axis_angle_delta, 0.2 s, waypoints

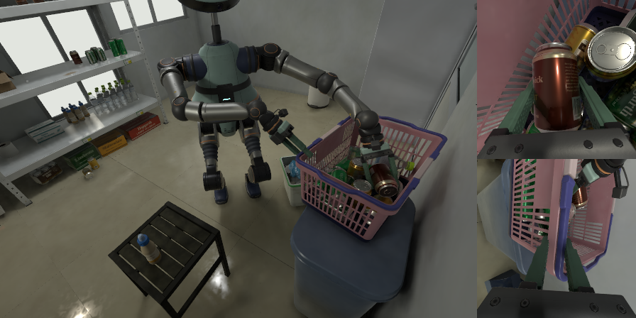R 565 221 802, 45 63 -63, 55 37 75, 24. L 657 476 695, 56 14 -82, -27 -90 -34, 66. Camera 1131 -57 1297, -77 6 -63, 15 98 -9

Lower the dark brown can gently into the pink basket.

right position: 0.1 0.1 -0.2; rotation: 0.31 -0.91 0.28 1.1; gripper: 0.0
left position: 0.0 0.0 -0.2; rotation: 0.15 -0.83 -0.53 0.1; gripper: 6.0
